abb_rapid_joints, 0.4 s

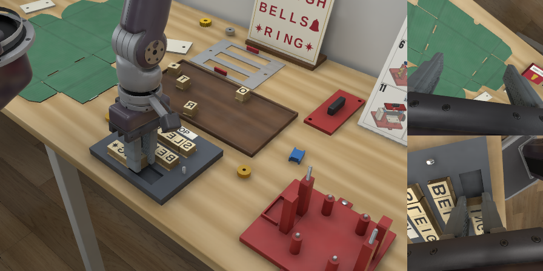R joints 28 53 35 114 0 -15 -93, 233 -279 837, -10 6 -99, -91 41 12, 23. L joints 1 22 30 91 0 37 -1, 459 198 1052, 0 0 -100, 0 100 0, 94. Torso joints 835. Base. Camera -277 -563 1396, 71 23 -66, 30 -95 -1
T_ROB_R: MoveAbsJ [27.6,53.4,34.5,113.9,-0.4,-15.1,-93.1], vmax, fine, tool0;
T_ROB_R: g_MoveTo 22.9;
T_ROB_L: MoveAbsJ [1.4,22.4,30.5,90.5,-0.1,36.6,-1.4], vmax, fine, tool0;
T_ROB_L: g_MoveTo 94.0;
Set_torso [834.5];
Set_base [0.0,0.0,0.0];

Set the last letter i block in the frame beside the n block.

T_ROB_R: MoveAbsJ [27.9,53.3,38.4,115.1,-1.3,-26.0,-92.5], vmax, fine, tool0;
T_ROB_R: g_MoveTo 0.0;
T_ROB_L: MoveAbsJ [1.4,22.4,30.5,90.4,-0.1,36.7,-1.3], vmax, fine, tool0;
Set_base [-0.1,0.0,0.0];
